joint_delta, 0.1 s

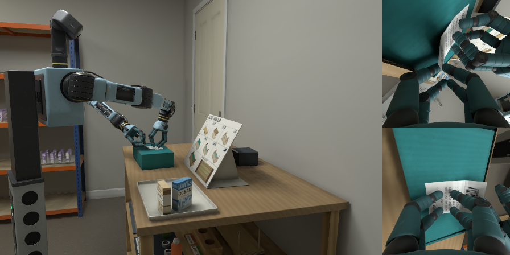R joints 81 -3 -95 37 103 -89 -124, 521 3 98, -29 9 -95, -91 27 30, 12, tips 18 -13 130, 19 15 131, -19 14 131, -19 -13 130. L joints 86 50 -121 111 17 10 -97, 443 15 122, 23 -88 -42, 59 -22 78, 0, tips 18 -1 128, 19 -15 129, -19 -5 132, -19 8 132. Torso joints 779. Base. Camera -249 -1319 414, 60 79 -14, 79 -61 1

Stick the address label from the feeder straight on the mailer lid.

R495497499494500502496503t500497501i500500500m500500500r500498501 L502499499499500501501506t500505501i500495501m500495500r500505500 B500500500
